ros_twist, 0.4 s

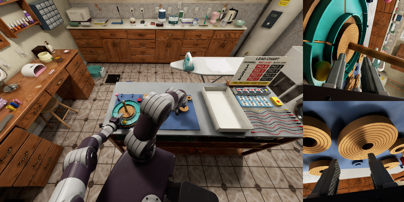R 40 -662 68, 52 -34 -79, 64 77 9, 54. L 342 -386 101, 6 -90 -43, 3 -43 90, 31. Base. Head -69 52. Camera -33 -75 850, 22 -57 -79, -93 -36 0

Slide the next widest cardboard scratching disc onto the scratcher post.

right_twist: {linear: {x: -0.003, y: -0.002, z: -0.006}, angular: {x: 0.01, y: 0.00, z: -0.01}}
right_gripper: {position: 0.054}
left_twist: {linear: {x: -0.003, y: 0.024, z: 0.174}, angular: {x: -0.63, y: -0.02, z: -0.01}}
left_gripper: {position: 0.031}
cmd_vel: {linear: {x: 0.000, y: 0.000}, angular: {z: 0.000}}
head: {pan: 0.00, tilt: 0.00}
